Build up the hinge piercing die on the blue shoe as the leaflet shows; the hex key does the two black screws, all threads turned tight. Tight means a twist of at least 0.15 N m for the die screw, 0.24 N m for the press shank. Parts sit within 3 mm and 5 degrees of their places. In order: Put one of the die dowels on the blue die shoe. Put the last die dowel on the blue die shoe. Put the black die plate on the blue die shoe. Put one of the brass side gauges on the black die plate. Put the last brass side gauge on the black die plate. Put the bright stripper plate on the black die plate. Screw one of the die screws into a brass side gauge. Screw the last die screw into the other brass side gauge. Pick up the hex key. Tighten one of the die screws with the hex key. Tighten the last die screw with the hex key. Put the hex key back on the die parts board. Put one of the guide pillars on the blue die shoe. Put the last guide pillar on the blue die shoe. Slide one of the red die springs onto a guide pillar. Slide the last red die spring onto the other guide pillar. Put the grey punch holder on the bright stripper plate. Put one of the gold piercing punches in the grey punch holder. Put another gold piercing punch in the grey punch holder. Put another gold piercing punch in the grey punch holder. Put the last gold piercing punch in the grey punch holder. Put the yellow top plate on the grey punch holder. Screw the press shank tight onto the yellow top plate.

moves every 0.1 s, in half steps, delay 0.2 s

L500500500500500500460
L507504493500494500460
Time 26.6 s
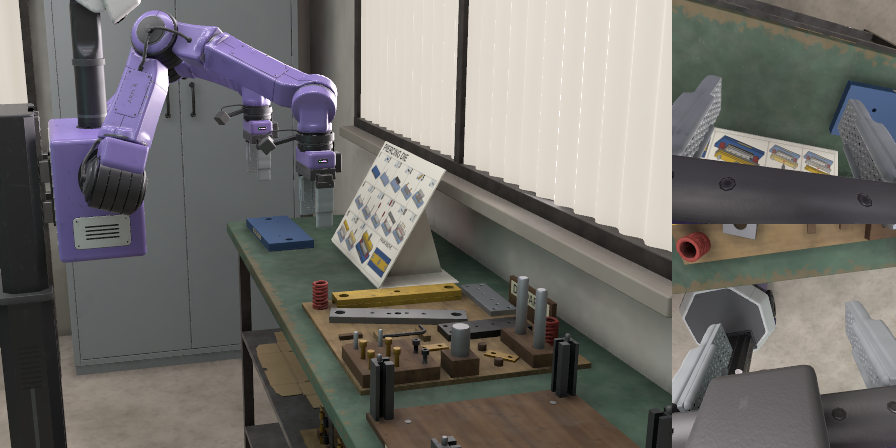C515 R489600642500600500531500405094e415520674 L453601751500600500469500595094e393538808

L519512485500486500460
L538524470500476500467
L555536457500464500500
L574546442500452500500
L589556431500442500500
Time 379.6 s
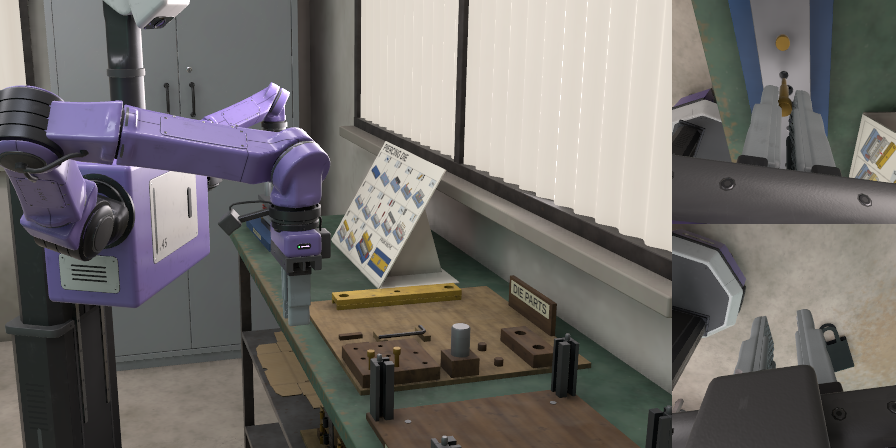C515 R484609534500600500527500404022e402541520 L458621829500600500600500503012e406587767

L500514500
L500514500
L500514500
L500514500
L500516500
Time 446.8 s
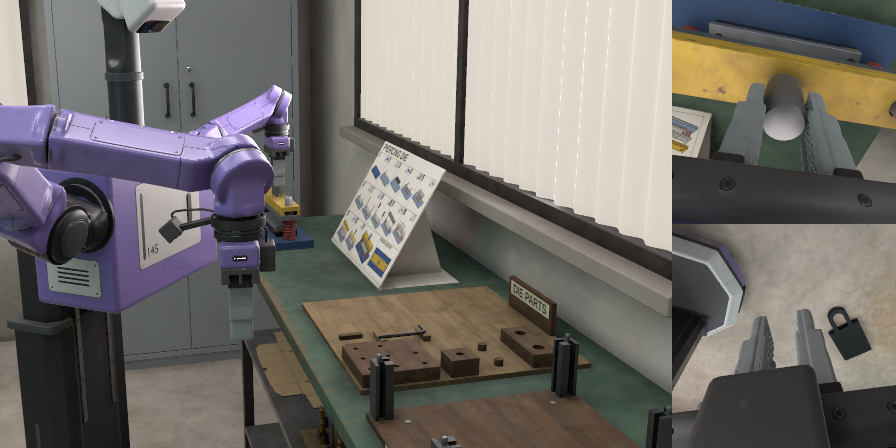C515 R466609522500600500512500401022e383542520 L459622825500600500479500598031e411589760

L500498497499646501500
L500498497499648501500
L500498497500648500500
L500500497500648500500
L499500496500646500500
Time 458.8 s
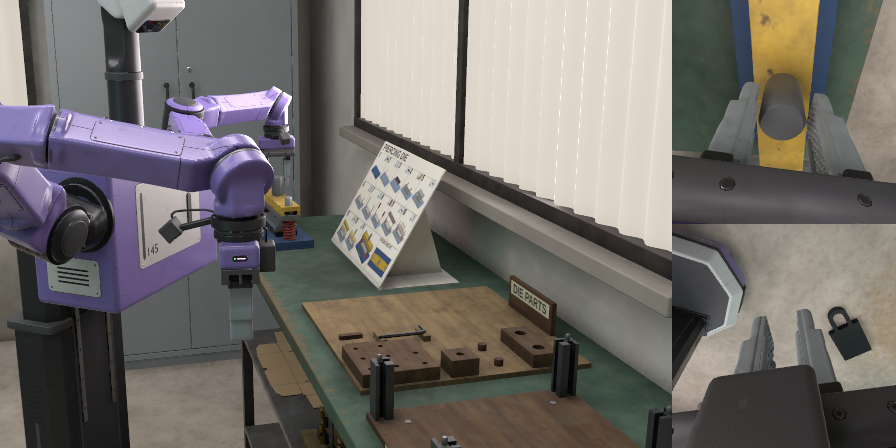C515 R466609522500600500512500401022e383542520 L459623825500600500402500481040e409569757

L500500500500350500500
L500500500501350499500
L500500500501350499500
L500500500500350500500
L500500500500350500500
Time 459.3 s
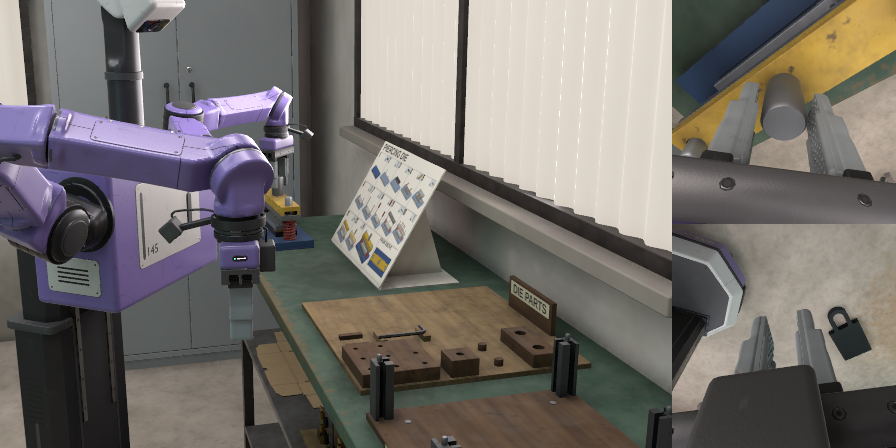C515 R466609522500600500512500401022e383541520 L460623825500600500461500408040e409572758

L501500501500350500500
L501500501500350500500
L500500500500350500500
L500500500500350500500
L500500500500350500500
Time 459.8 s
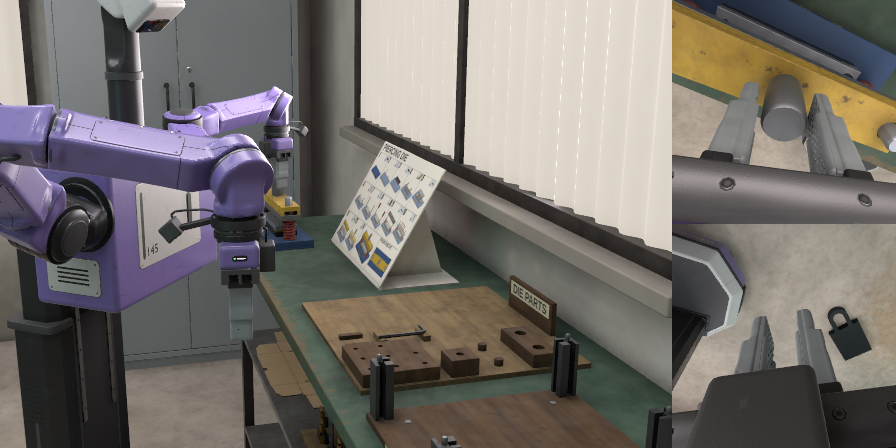C515 R466609522500600500512500401022e383541520 L460623825500600500560500420040e409576759

L500500500500350500500e503514503
L500500500500350500500
L500500500500350500500
L500498500500350500500
L499500501500350500500
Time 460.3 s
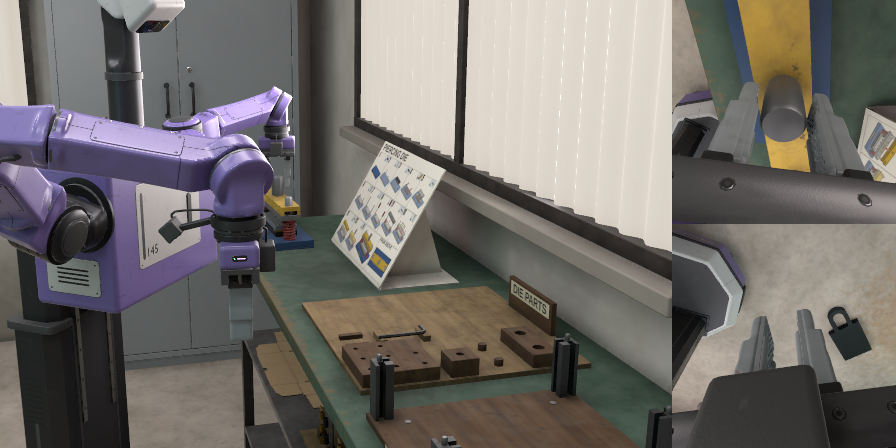C515 R466609522500600500512500401022e383542520 L460623825500600500599500512040e409580759

L499500501500350500500
L497500500499350501500
L499500499499350501500
L499500499500350500500
L501500499500350500500
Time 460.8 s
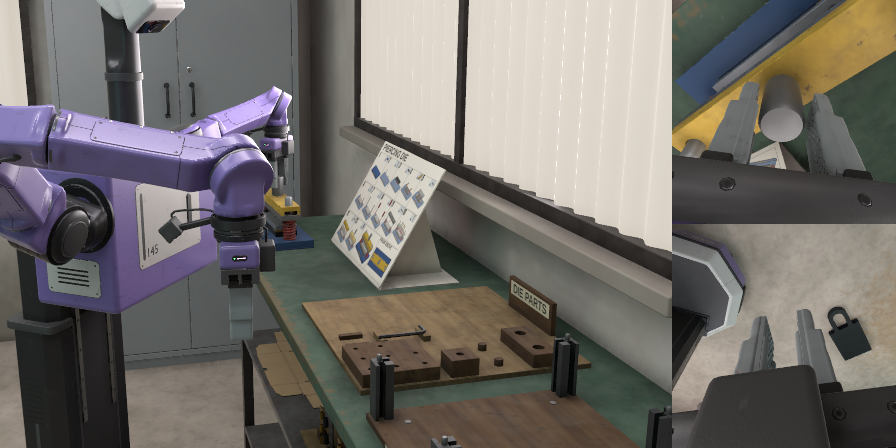C515 R466609522500600500512500401022e383542520 L459623825500600500539500592040e410585760

L501500499500352500500
L501500499500352500500
L500500500500350500500
L499500499500350500500
L499500499500350500500
